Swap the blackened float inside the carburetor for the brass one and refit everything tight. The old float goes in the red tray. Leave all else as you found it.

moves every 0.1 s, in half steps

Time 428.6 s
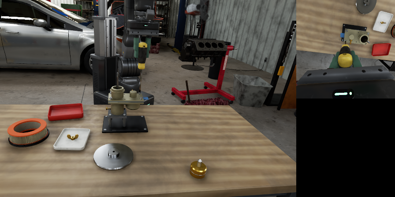C522 R498538450500600500406500466031e482463539

R504504503502558499500
R504504503500544500500
R503504501500540500500
R503504501502540499500
R503504501502546499500
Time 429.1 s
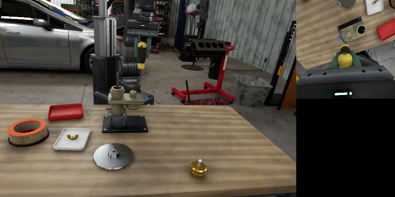C522 R499538450500600500402500519031e482463539

R504504500500572500500
R504504500500596500500
R504504500500584500500
R503504501500558500500
R503504501500542500500
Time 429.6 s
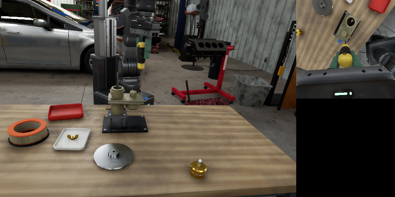C522 R500538449500600500431500573031e482463539

R502504499502540499500
R502504499502540499500
R501500502500494500500
hold
hold
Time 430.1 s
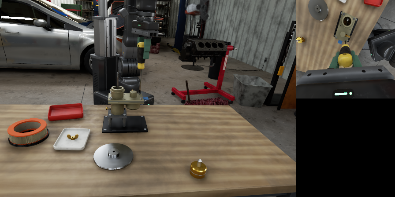C522 R500538449500600499444500583031e482463539

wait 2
R500502500
R500504500500492500500
R499504503500454500500
R497504504500412500500
R496504502500392500500
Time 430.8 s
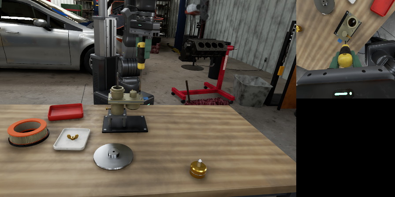C522 R500538450500600500420500560031e482463539

R496504502500386500500
R496504500500386500500
R496504500500386500500
R495504498500386500500
R496504497500386500500
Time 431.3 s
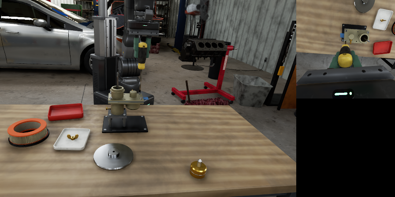C522 R498538450500600500404500471031e482463539

R496504497500386500500
R498504496500384500500
R498504496499384498500
R500504496500386500500
R502504495500386500500
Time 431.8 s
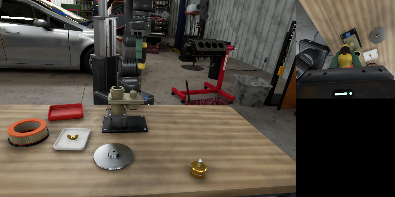C522 R497538448500600500488500401031e483463538

R502504495500386500500
R503504496499386498500
R505504496499386498500
R505504497500386500500
R505504497500390500500
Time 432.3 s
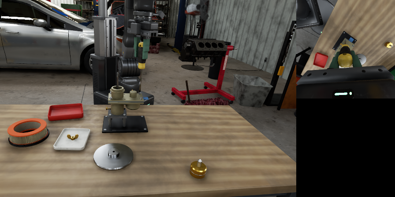C522 R498538447500600500580500440031e483463537

R504504500500416500500
R504504500500444500500
R503504501500458500500
R503504501499462498500
R503504501499462498500
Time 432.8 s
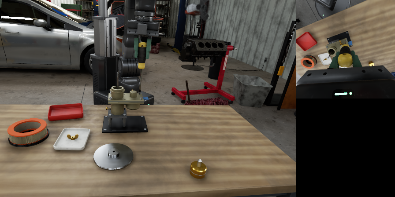C522 R499538447500600500600500492031e483463536

R503502501500464500500
R503496501500478500500
R501490502500500500500
R496490502499546498500
R496494500499584498500
